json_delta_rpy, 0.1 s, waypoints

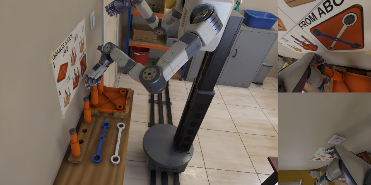R 506 -66 544, -3 99 14, 90 8 -43, 96, tips 15 -12 123, 21 106 124, 4 106 125, -13 107 122, -28 104 102. L 578 225 183, 0 -1 -100, -76 -65 0, 34, tips 16 -22 125, 24 -71 126, 6 -71 125, -9 -40 63, -22 -39 55. Base. Camera 347 1073 839, -2 -78 -62, -99 -5 10

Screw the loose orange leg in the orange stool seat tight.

{"right": {"position": {"x": 0.1, "y": 0.2, "z": -0.2}}, "left": {"position": {"x": -1.5, "y": -1.5, "z": 0.0}, "rotation": {"roll": 0.4, "pitch": 0.1, "yaw": 25.2}, "thumb": {"thumb_x": -1.0, "thumb_y": 0.0, "thumb_z": 0.0}, "index": {"index_x": 0.0, "index_y": 0.1, "index_z": 0.0}, "middle": {"middle_x": 0.0, "middle_y": -0.4, "middle_z": 0.6}, "ring": {"ring_x": 0.0, "ring_y": 0.1, "ring_z": 2.9}, "little": {"little_x": 0.3, "little_y": 0.0, "little_z": 1.1}}, "base": {"forward": 0.0, "left": 0.1, "turn_left": 0.0}}
